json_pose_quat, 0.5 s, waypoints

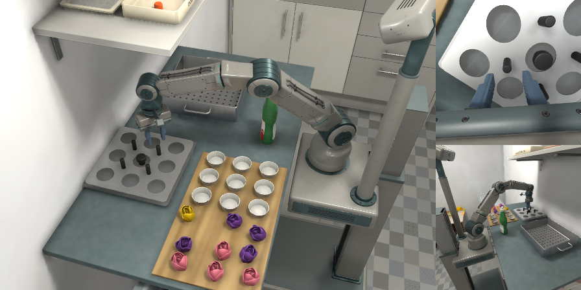R 653 206 1076, 0 0 -100, 72 69 0, 41. Base. Camera 157 1192 2118, 19 -68 -70, -96 -26 0
{"arm": {"position": [0.653, 0.206, 1.076], "rotation": [0.002, 0.394, 0.919, -0.001], "gripper": 0.041}, "base": [0.000, 0.000, 0.000]}

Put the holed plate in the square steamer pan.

{"arm": {"position": [0.648, 0.207, 1.018]}}
